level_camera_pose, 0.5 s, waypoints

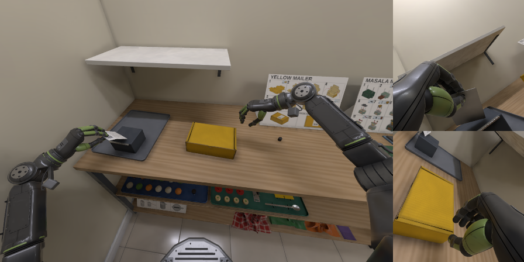R 230 381 464, -20 98 9, -87 -22 45, 22, tips 14 29 124, 21 65 125, 4 65 125, -12 66 121, -27 68 109. L -378 385 375, 54 48 69, -28 87 -39, 0, tips 15 -45 122, 20 -55 125, 4 -58 124, -13 -55 121, -27 -55 109. Base. Head 0 43. Camera 542, 0 68 73, 100 0 0
R558595366480598509413478545022t500500500i500500500m500500500r500500500l500500500 L405596344554548569472587461000t500500500i500500500m500500500r500500500l500500500 B500500500 E500500

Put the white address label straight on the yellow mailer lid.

R557595366480598509413478545022 L404589341560546566471589465000t501492497i500507497m500502499r500498501
